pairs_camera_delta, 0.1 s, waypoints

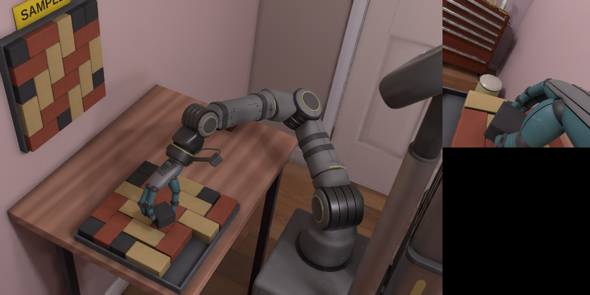R -129 140 1114, -3 93 38, -81 20 -56, 39, tips 13 13 105, 17 65 105, 3 65 105. Base. Camera 940, 7 -75 -66

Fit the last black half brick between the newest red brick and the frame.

position x=+59 y=+37 z=-21 rotation rx=+1.4 ry=-15.2 rz=-14.0 grip=-14 thumb thumb_x=+2 thumb_y=+25 thumb_z=-7 index index_x=+0 index_y=-16 index_z=-4 middle middle_x=+0 middle_y=-9 middle_z=-2 | base forward=+0 left=+0 turn_left=+0.0
